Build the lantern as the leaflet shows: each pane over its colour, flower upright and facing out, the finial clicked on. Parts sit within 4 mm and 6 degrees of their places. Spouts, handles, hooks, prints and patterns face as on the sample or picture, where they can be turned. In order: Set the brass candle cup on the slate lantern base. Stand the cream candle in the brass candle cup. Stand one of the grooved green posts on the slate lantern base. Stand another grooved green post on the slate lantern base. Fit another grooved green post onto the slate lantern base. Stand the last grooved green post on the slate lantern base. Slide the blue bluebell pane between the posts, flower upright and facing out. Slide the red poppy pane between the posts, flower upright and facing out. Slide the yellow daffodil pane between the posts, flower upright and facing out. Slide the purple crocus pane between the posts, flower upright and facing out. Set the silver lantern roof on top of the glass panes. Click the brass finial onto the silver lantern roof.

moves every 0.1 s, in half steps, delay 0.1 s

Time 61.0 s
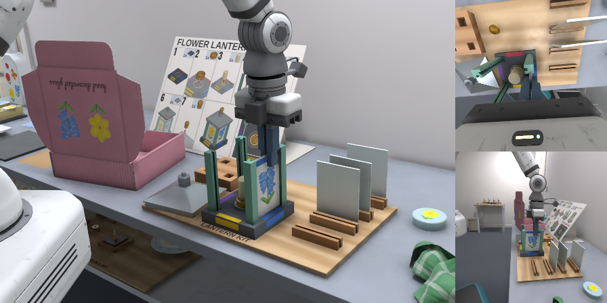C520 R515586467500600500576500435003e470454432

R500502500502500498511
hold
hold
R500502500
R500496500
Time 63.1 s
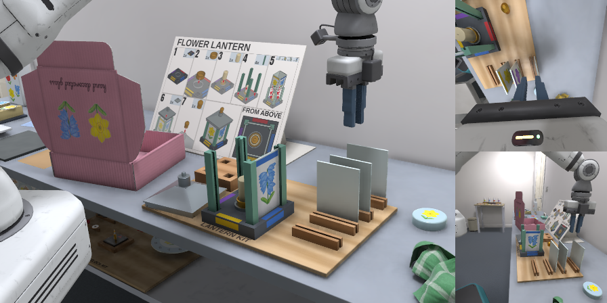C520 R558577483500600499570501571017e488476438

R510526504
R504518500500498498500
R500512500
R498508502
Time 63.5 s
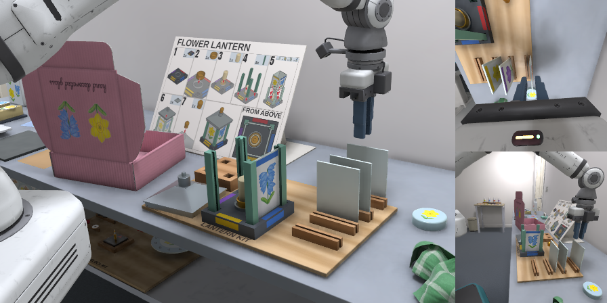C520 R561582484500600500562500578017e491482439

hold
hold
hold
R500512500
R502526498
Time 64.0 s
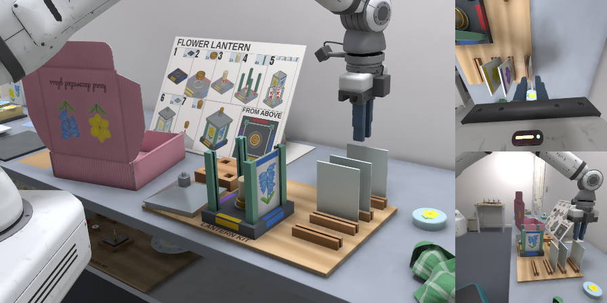C520 R561583485500600500562500578017e491482440

R502534498
R500532500
R500524500
R500516500500500500483
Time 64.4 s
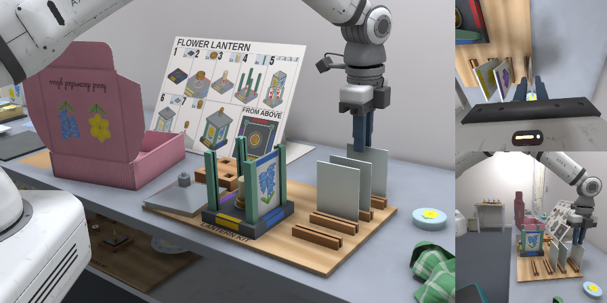C520 R561590484500600500562500578017e493485440

R500512500
R500508500
R500504500
hold
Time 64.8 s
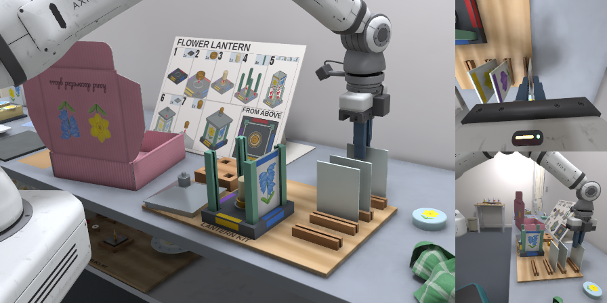C520 R561592484500600500562500578010e493487441

hold
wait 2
R500484500
R498464500
R496442500
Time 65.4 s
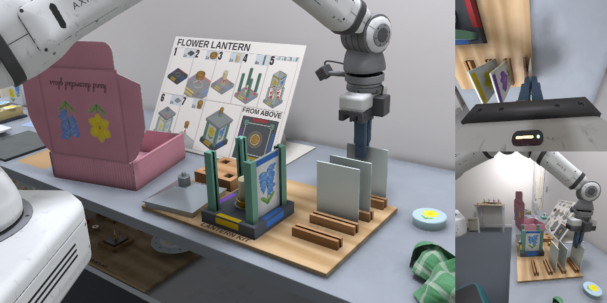C520 R561593484500600500562500578003e493487441

R488428498
R466418497
R442414497
R422418496500502500500
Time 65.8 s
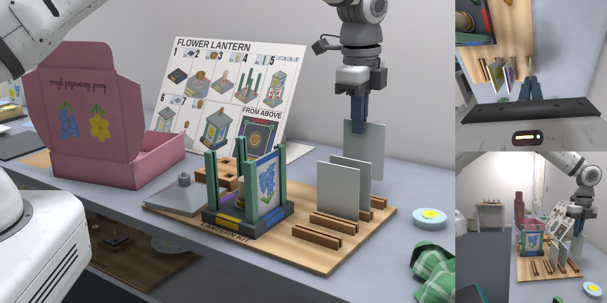C520 R558578484500600500562500578003e488477438

R412426496
R406432496
R404436496500502502500
R402442496
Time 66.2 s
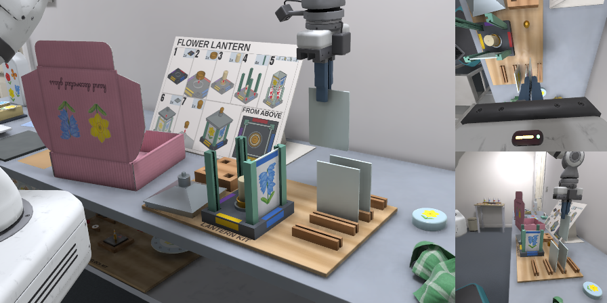C520 R540561483500600500563500578003e474458434

R400450494
R402462494
R410478496500502500500
R438506499
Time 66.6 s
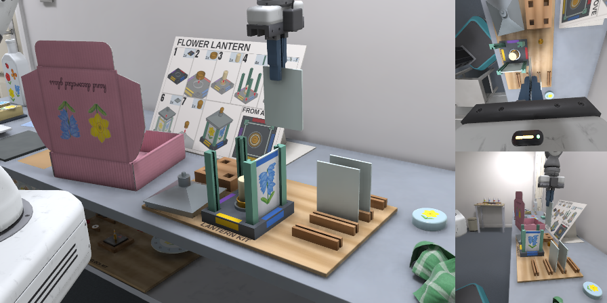C520 R519551482500600500564500577003e459445429

R468526499
R490530500
R498520500
R498512500
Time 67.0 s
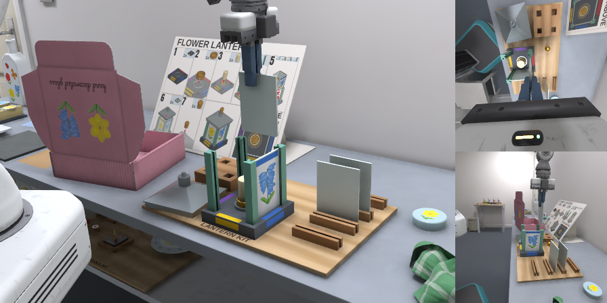C520 R511554482500600500564500576003e455443428

R500506500
hold
hold
hold
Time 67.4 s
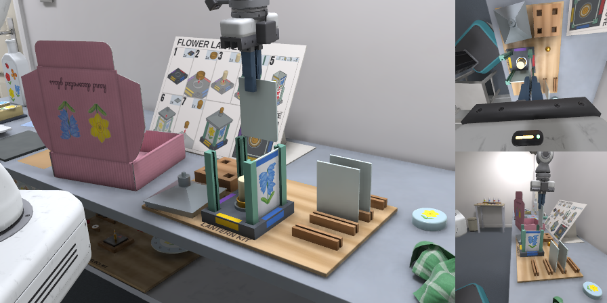C520 R510556482500600500564500576003e455444429

R500506500
R500514500
R500514500
R500508500
R500504498
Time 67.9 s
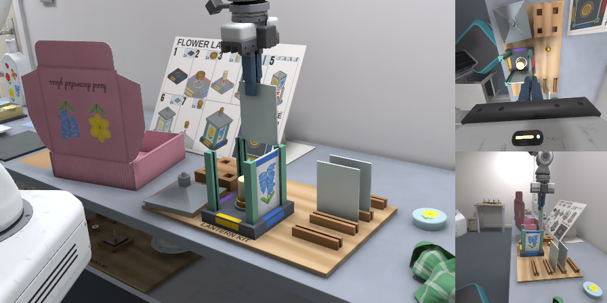C520 R511558482500600500564500576003e456444430

hold
hold
hold
R500512500
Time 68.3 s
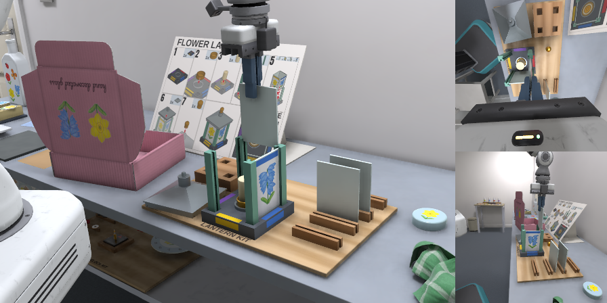C520 R511559482500600500564500576003e456444430

R500530500
R500554502498500500500
R500570502
R500580500
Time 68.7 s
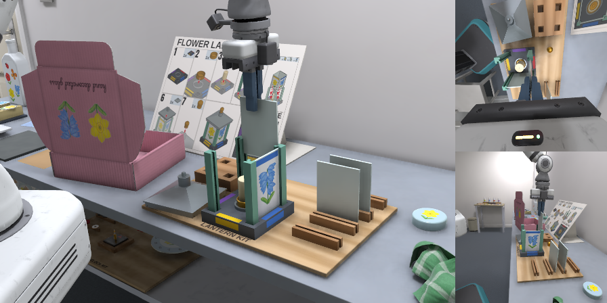C520 R510567482500600499564501577003e459447432

R500576500
R500562500
R500546500
R500530500
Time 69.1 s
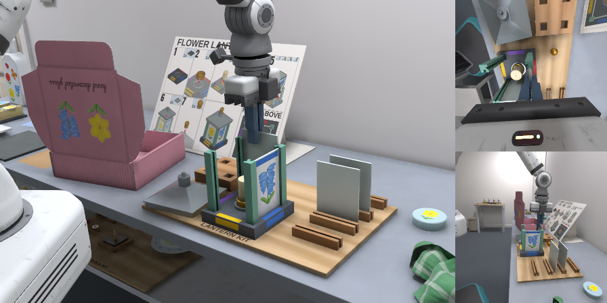C520 R510582482500600499564501576003e465454438

R500520498
R500512500
R500506500
R500502500
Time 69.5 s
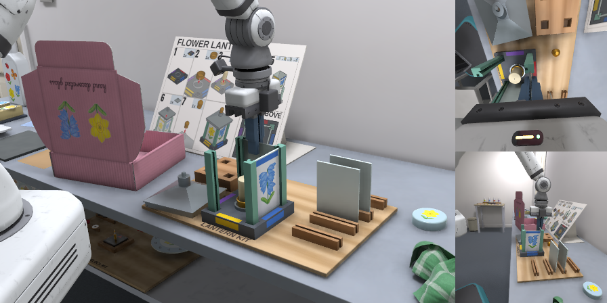C520 R510586482500600499564501576003e467456440

hold
hold
R500502500500500500511
hold
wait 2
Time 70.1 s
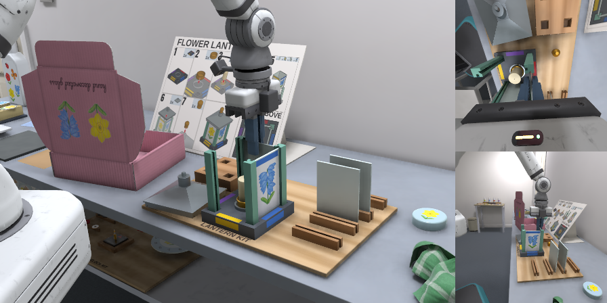C520 R510586482500600499564500576005e467457440

R500488500
R500470500
R504448496500500500503
R510428492
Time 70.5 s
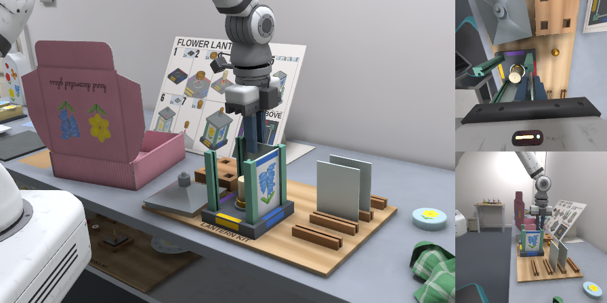C520 R510584482500600499564501576014e466455439

R532430481
R563450467500498500500
R587478452
R599500446500498502500
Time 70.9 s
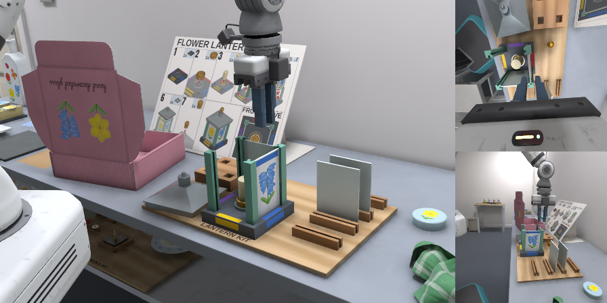C520 R518571478500600500564500577017e464450433

R595518448
R589534452500498500500
R569544462
R541544477
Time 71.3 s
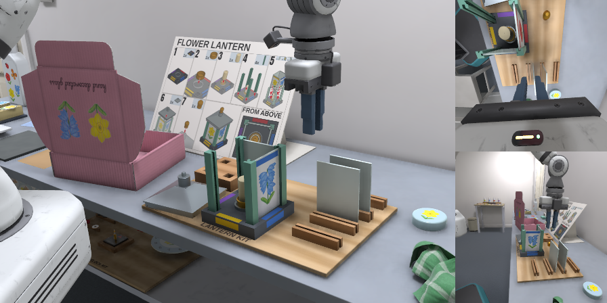C520 R535573469499600500563501577017e476457429

R518538490
R506526498
R502516500500500498500
R500510500
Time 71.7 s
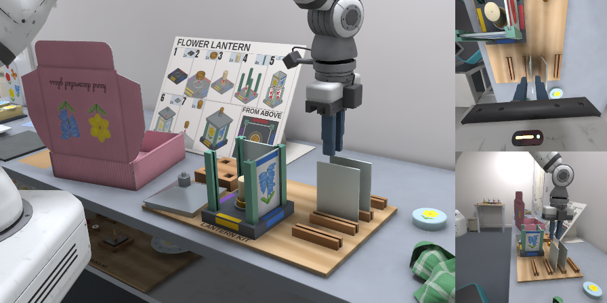C520 R543581464499600500563501578017e482462429

R498506500
hold
hold
hold
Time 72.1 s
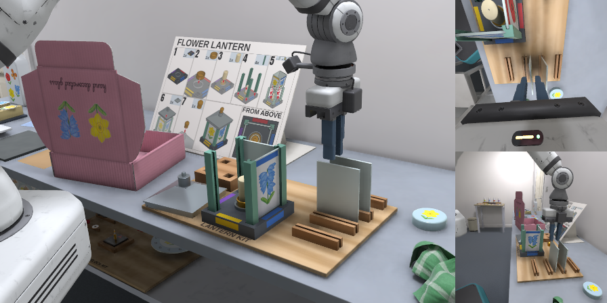C520 R543583464500600500563500578017e483463429

R500512500
R498526498
R498532498
R500530500
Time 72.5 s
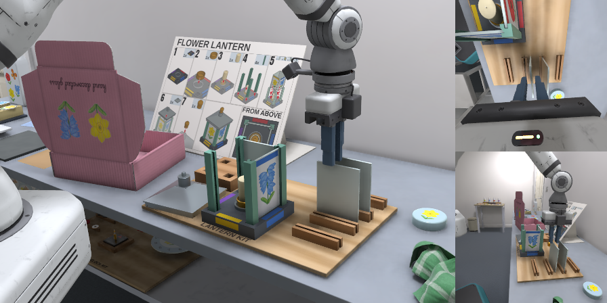C520 R543587464500600500563501578017e484464430

R500524500
R500518500500500500483
R500512500
R500508500
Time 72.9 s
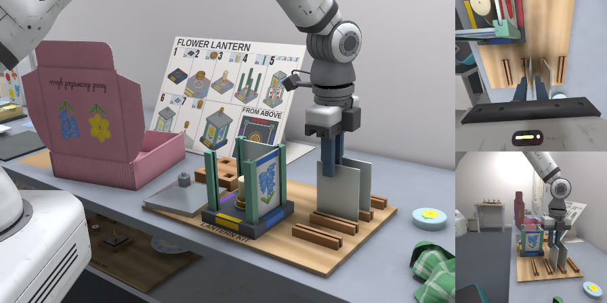C520 R543592464500600500563501578017e485467431

hold
R500500500
hold
hold
hold
